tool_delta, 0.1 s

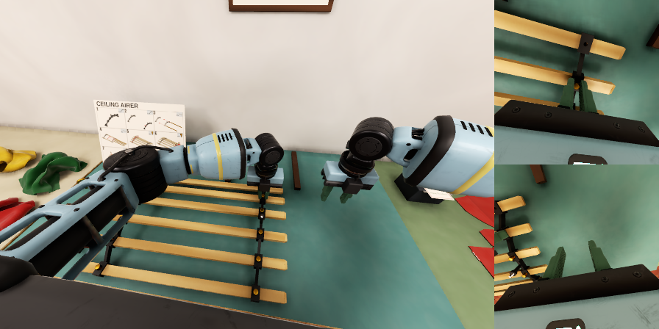R 254 405 281, 0 100 0, 99 0 -13, 44. L 58 490 351, 1 100 -1, 99 -1 -11, 11. Base. Head 8 44. Camera 563, 0 69 72, 100 0 0

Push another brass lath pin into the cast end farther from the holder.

R501500500500500500500 L500500502500499500513 E501500
